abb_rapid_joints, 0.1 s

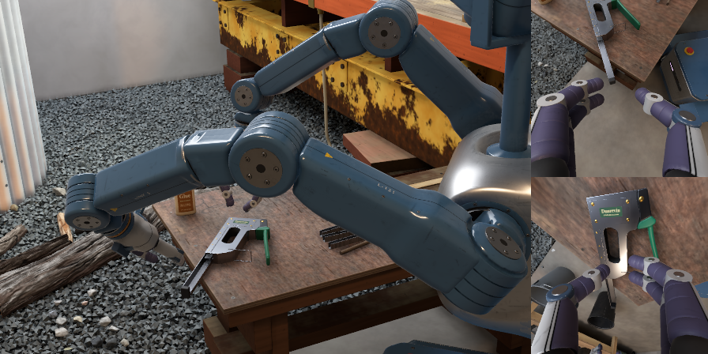R joints 141 -3 84 16 -51 167, 618 -163 109, 10 17 -98, -99 -9 -12, 23, tips 0 -21 146, 12 19 147, -12 20 146. L joints 124 6 58 37 -82 -29, 635 130 131, -14 -65 -74, -98 22 -1, 40, tips 0 29 145, 12 -28 146, -12 -28 146. Torso joints 233. Camera 13 1125 785, 36 -84 -40, -93 -37 -4
T_ROB_R: MoveAbsJ [141.2,-3.3,83.8,15.7,-50.8,167.0], vmax, fine, tool0;
T_ROB_R: g_MoveTo 23.4;
T_ROB_R: Set_thumb [0.0,-21.1,145.9];
T_ROB_R: Set_index [11.5,19.4,146.6];
T_ROB_R: Set_middle [-11.5,19.5,146.4];
T_ROB_L: MoveAbsJ [124.2,6.4,57.7,36.7,-81.7,-28.7], vmax, fine, tool0;
T_ROB_L: g_MoveTo 40.0;
T_ROB_L: Set_thumb [0.0,29.1,144.9];
T_ROB_L: Set_index [11.5,-28.0,146.0];
T_ROB_L: Set_middle [-11.5,-27.8,146.4];
Set_torso [233.0];

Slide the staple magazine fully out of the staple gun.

T_ROB_R: MoveAbsJ [142.5,-3.1,82.8,15.1,-53.2,167.7], vmax, fine, tool0;
T_ROB_R: g_MoveTo 23.1;
T_ROB_R: Set_thumb [0.0,-21.2,145.9];
T_ROB_R: Set_index [11.5,19.5,146.6];
T_ROB_R: Set_middle [-11.5,19.6,146.4];
T_ROB_L: MoveAbsJ [124.2,6.5,57.7,36.7,-81.8,-28.7], vmax, fine, tool0;
T_ROB_L: g_MoveTo 40.1;
T_ROB_L: Set_thumb [0.0,28.9,144.9];
T_ROB_L: Set_index [11.5,-27.7,146.0];
T_ROB_L: Set_middle [-11.5,-27.9,146.3];
